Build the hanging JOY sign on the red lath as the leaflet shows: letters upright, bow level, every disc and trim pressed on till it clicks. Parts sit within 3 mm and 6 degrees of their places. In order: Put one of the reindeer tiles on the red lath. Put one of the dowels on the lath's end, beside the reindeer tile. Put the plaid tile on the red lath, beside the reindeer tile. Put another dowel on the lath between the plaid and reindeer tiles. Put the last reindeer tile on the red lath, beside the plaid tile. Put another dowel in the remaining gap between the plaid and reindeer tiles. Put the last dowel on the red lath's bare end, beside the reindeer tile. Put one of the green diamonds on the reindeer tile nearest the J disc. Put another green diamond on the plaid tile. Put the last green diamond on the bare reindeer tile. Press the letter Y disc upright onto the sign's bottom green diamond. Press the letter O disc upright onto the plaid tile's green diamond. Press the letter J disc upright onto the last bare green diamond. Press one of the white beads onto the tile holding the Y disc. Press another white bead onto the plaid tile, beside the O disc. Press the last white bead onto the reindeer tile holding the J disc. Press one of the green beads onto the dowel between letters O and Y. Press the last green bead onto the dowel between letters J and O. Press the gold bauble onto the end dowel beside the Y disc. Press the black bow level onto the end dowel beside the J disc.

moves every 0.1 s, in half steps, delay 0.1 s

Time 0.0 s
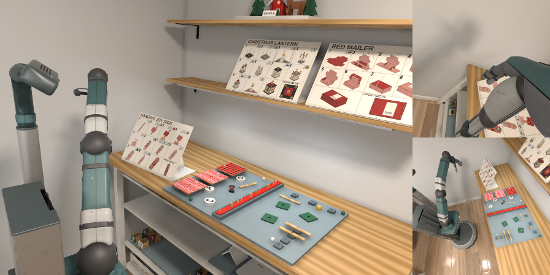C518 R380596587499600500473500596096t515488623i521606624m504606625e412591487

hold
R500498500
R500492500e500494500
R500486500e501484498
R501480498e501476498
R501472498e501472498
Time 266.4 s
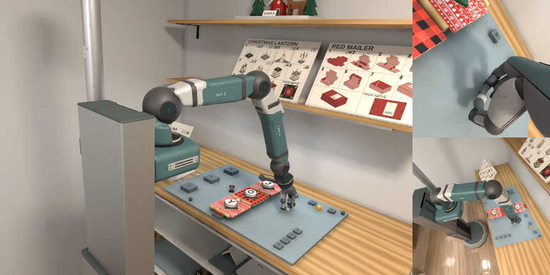C518 R594673540505596473564518574002t518534606i518558608m506544567e542537513

R497510500496484492500
R498510499
R500506500500500500500
hold
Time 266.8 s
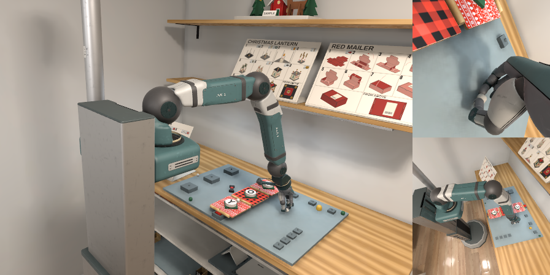C518 R594674540511595471560517578002t518534606i518558608m506544567e542538513

hold
hold
Rt500501500i500499499
Rt500501500i500500501
Rt500498500i500502500
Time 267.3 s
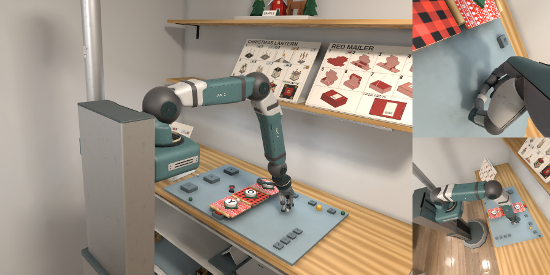C518 R594674540510595471560517578003t518533607i518558608m506544567e542538513

Rt500496500i499504500
Rt500492501i499509500m500500502
Rt500494500i499509500
Rt500497500i499509500m500500502
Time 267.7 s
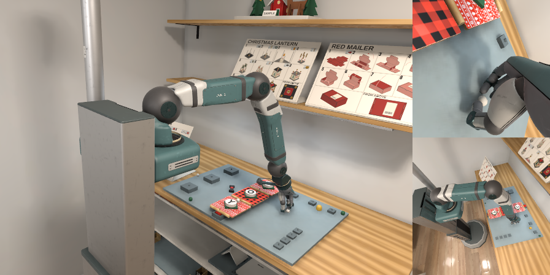C518 R594674540510595471560517578013t518526607i518565607m506544569e542538513

Rm500499505
hold
hold
R501484498
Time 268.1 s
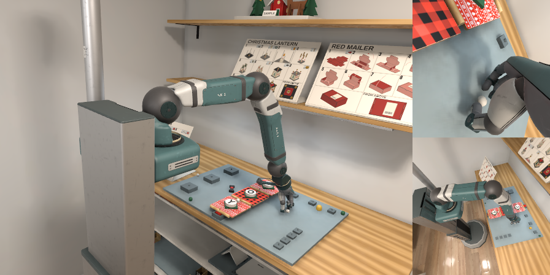C518 R594674540511595471560517578015t518526607i517569607m506543574e542538513

R501466498501500498500i500501501
R506450495502496490500i500498500
R512448489504492481500t499501500i500497500
R519464484505488469500i500497500
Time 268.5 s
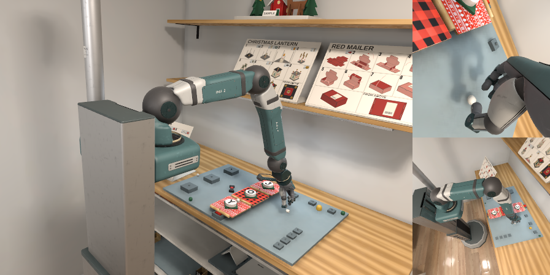C518 R595665539518595473559512580015t518526607i517569608m506543574e541530512

R523484482504488463500
R515498486502492472500
hold
R501500498
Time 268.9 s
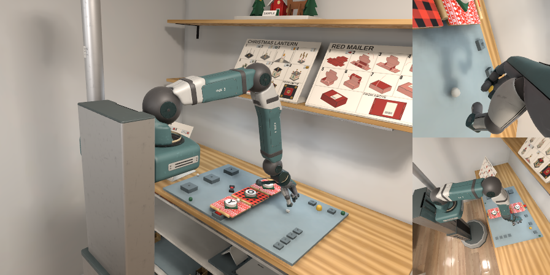C518 R599663537536590477555500584013t517527607i517567608m506543574e542531510

R500498500500500500500
R500502500498498499500
R494514505493484485500
R487526508485470472500
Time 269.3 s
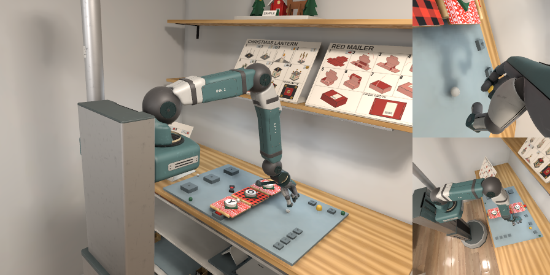C518 R599664537541588476551499586013t517527607i517567608m506543574e542532511

R483532510481466465500
R486530510484470464500
R491528506492482477500
R496526502497494491500
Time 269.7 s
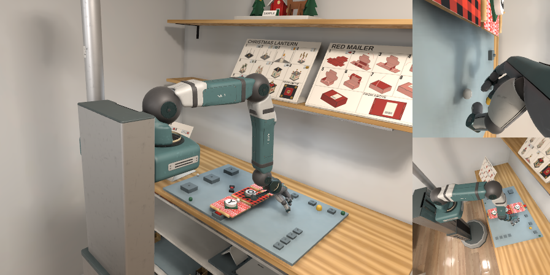C518 R597670539563574478533500594013t517527607i517567608m506543574e542541514

R500524500
R498524499
R500514500
hold
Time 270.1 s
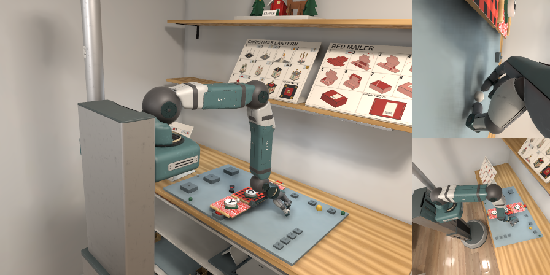C518 R597674539564574478532500595013t517527607i517567608m506543574e542546514

hold
hold
R497500500t501510500i501490500
Rt500500499i500498499
Rt501502498i501496498m500500497
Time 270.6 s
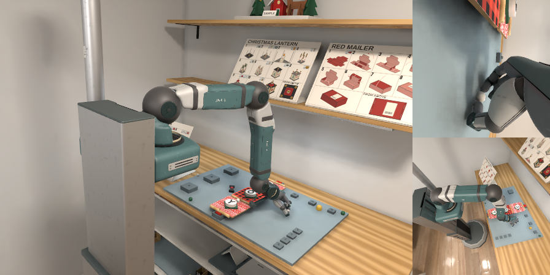C518 R596674539564574478532500595006t517532607i518562608m506543574e542546514

R500500500500500500500t501500499
Rt501503499i501497499m500500497
Rt500502501i500497502m500500503
Rt500504501i500497502
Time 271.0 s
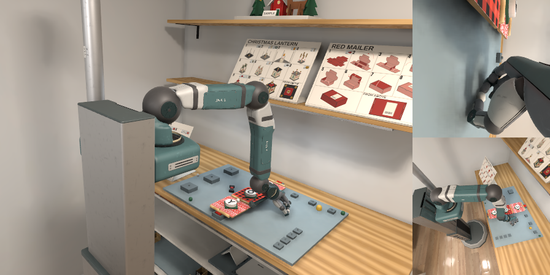C518 R596674539564574478532500595005t518532606i519560607m506543571e542546514

Ri500497501
Rt500499500i500499500
Rt500501498i500497498m500501499
Ri500498498m500500497
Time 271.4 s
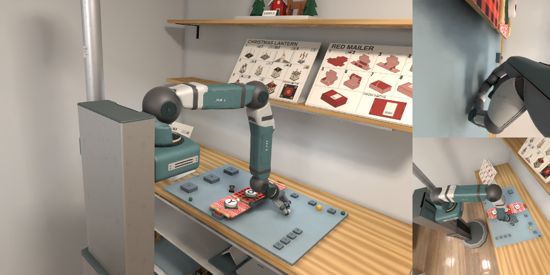C518 R596674539564574478532500595004t517532606i518559608m506543574e542546514

Ri500498499m500500497
Rt500502500m500500497
Rm500500497
hold
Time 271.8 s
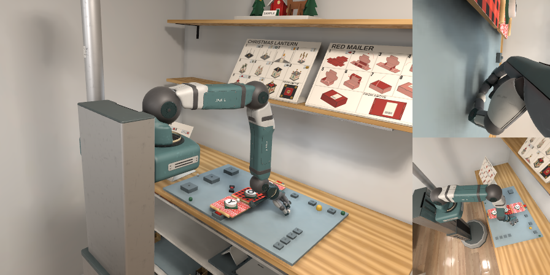C518 R596674539564574478532500595003t517533606i518559608m506544570e542546514

Rm500500498
hold
R500492500
R498486499500502503500
R497488500509512516500
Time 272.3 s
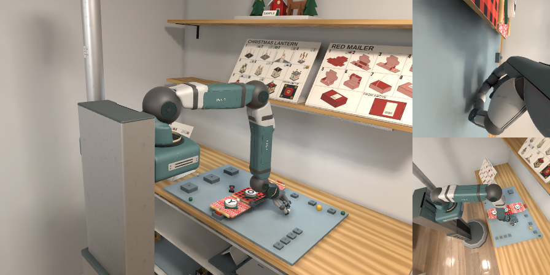C518 R596672539563574478533500594003t517533606i518559608m507544568e542544514

R496494499515522530500
R498496499519532535500
R501496498524536536500
R503498500527540531500
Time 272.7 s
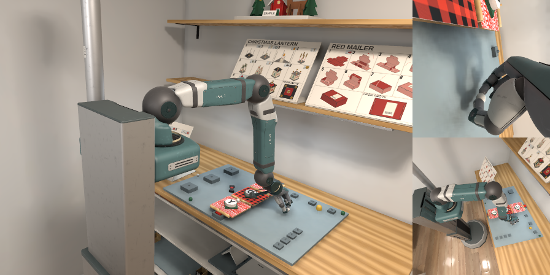C518 R595672539540589479552497585003t517533606i518559608m507544568e542539513

R503500500529542528500
R503498500529542525500
R501498498531542522500
R500500497532542517500
